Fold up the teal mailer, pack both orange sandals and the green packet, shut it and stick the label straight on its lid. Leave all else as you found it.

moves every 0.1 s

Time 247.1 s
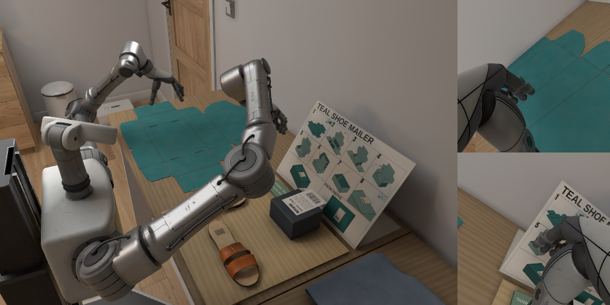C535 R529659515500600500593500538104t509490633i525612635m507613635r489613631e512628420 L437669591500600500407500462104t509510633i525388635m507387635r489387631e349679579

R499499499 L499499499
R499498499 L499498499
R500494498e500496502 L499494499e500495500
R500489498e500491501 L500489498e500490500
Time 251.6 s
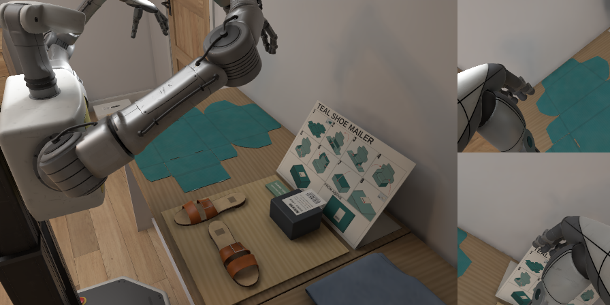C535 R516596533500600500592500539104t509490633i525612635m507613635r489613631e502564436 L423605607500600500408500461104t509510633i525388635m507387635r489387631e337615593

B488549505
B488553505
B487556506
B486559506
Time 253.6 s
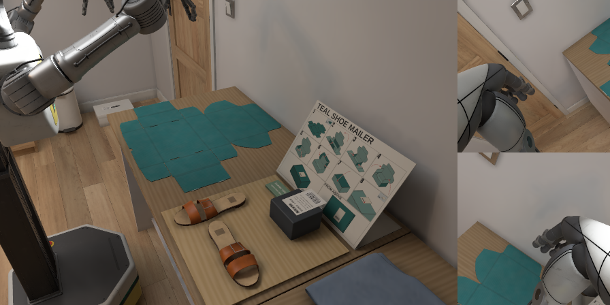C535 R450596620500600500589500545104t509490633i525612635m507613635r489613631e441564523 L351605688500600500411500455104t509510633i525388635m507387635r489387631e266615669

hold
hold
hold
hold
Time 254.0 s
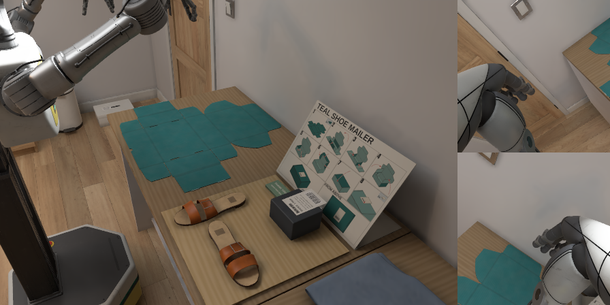C535 R450596619500600500589500545104t509490633i525612635m507613635r489613631e441564523 L352605688500600500411500455104t509510633i525388635m507387635r489387631e266615669

hold
hold
hold
hold
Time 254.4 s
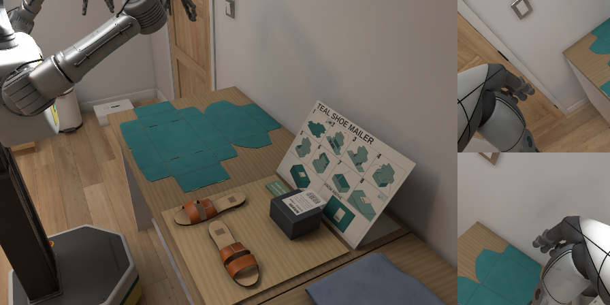C535 R450596620500600500589500545104t509490633i525612635m507613635r489613631e441564523 L352605688500600500411500455104t509510633i525388635m507387635r489387631e266615669

Li499500500m500507500r500502500
Li496500500m499528494r499521500
Li493500500m499554474r499555485
Li493500500m500555451r500563458
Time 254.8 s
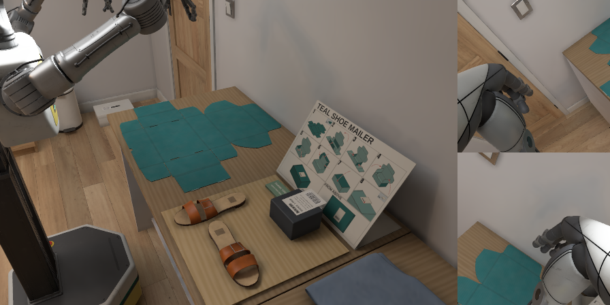C535 R450596620500600500589500545104t509490633i525612635m507613635r489613631e441564523 L352605688500600500411500455084t509510633i520388635m506431620r487428625e266615669

R499499498 Lm501534457r501545444
Lm501511476r502516457
Lm501503492
Lm500501494r501500494
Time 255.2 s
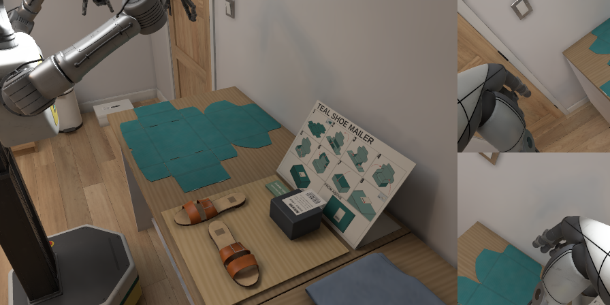C535 R450596620500600500589500545104t509490633i525612635m507613635r489613631e441564523 L352605688500600500411500455074t509510633i517388634m507453585r489457574e266615669

Lr500500498
hold
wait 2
Ri499500500m500493500r500499500
Ri496500500m499472494r499479500
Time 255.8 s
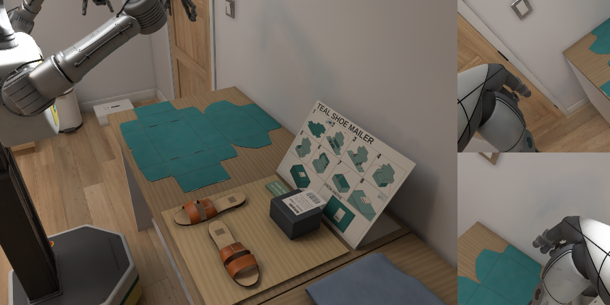C535 R450596620500600500589500545104t509490633i524612635m506608635r489612631e441564523 L352605688500600500411500455073t509510633i517388634m506453580r489457572e266615669

Ri493500500m499446474r499445485
Ri493500499m500445451r500436458
Rm501466457r501455444
Rm501489476r502484457
